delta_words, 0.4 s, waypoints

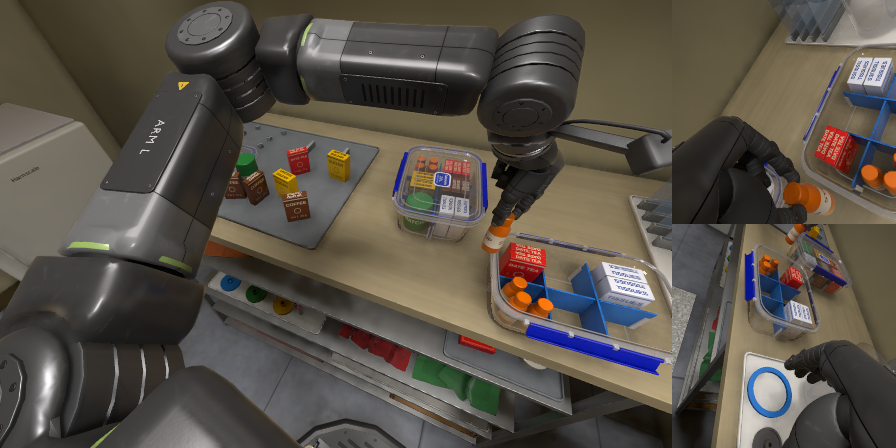R 634 315 10, -1 100 0, -66 0 75, 96, tips 15 -12 123, 21 106 124, 4 106 125, -13 107 122, -28 104 102. L 242 297 292, -6 100 -3, -81 -6 -58, 11, tips 15 -24 125, 22 -56 126, 6 -43 74, -10 -40 66, -22 -39 60. Base. Head 34 43. Camera 1336, -3 73 68, 100 5 0

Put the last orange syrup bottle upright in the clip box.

R right 0 tipaway 0t500500500i500500500 L right 75 down 17 near 49 ccw 2 close 11t501497500i499503499m500500500r500500500l500500500 B500500500
